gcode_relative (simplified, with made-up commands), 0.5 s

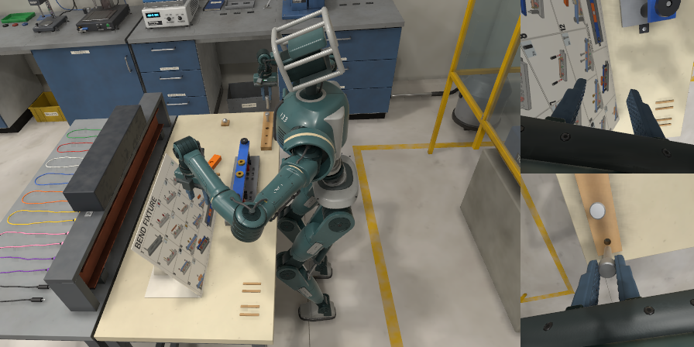R 230 -486 122, 0 1 -100, 100 2 0, 21. L 401 287 217, 0 1 -100, -93 36 0, 54. Base. Camera 61 1131 1099, 11 -73 -67, -99 -7 -9

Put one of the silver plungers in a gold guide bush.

T1 G91 G1 X10.9 Y39.1 Z93.4 A0.0 B0.0 C0.0 S0.4
